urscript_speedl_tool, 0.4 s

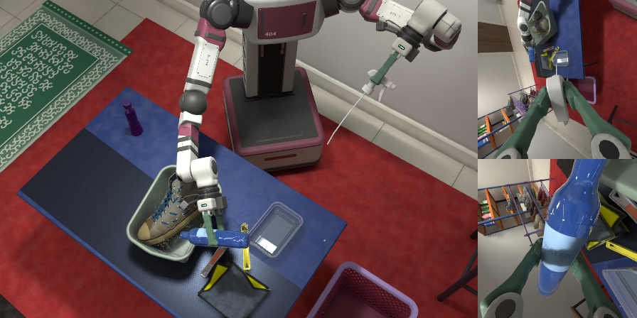R -90 1379 517, 16 41 -90, 40 80 44, 40. L 363 1106 885, -55 71 -45, 33 68 66, 19. Camera 1570, -2 87 50, 100 2 0

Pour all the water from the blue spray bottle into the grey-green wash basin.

speedl(in_tool([0.011, -0.021, 0.004, 0.01, 0.01, 0.25]), a=5) # right
rq_move(172) # right
speedl(in_tool([0.000, 0.000, 0.000, 0.00, 0.00, 0.00]), a=5) # left
rq_move(254) # left
